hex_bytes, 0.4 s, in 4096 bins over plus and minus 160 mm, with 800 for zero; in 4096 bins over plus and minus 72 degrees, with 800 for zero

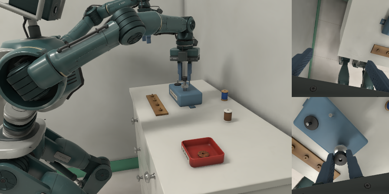R 144 259 892, -1 100 0, 92 1 -39, 24. L -6 126 1180, 0 100 0, 19 0 -98, 110. Base. Camera 371, -2 35 94, 100 7 0

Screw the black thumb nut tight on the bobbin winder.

7FF8007FD7FB7FD2B6A44800800800800800800000800800800
